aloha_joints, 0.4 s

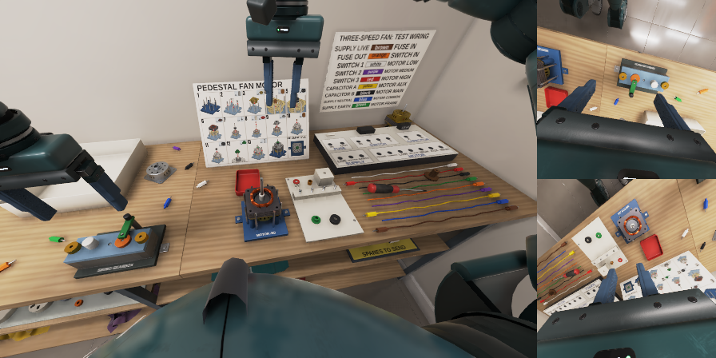R joints 123 25 -95 83 -61 102 -101, 457 -97 336, 0 0 -100, 33 95 0, 35. L joints 116 68 -94 127 111 -100 60, 334 261 230, 1 -1 -100, 0 100 -1, 102. Torso joints 382. Base. Head -10 45. Camera 109 -13 473, 70 -12 -71, -17 -99 0
[2.033, 1.184, -1.637, 2.209, 1.930, -1.744, 1.052, 0.93, 2.142, 0.428, -1.665, 1.443, -1.071, 1.781, -1.767, 0.32, 0.382, 0.000, 0.000, 0.000, -0.166, 0.785]

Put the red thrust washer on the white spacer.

[2.033, 1.184, -1.636, 2.208, 1.931, -1.745, 1.052, 0.93, 2.068, 0.510, -1.703, 1.302, -1.184, 1.790, -2.270, 0.32, 0.382, 0.000, 0.000, 0.000, -0.165, 0.785]
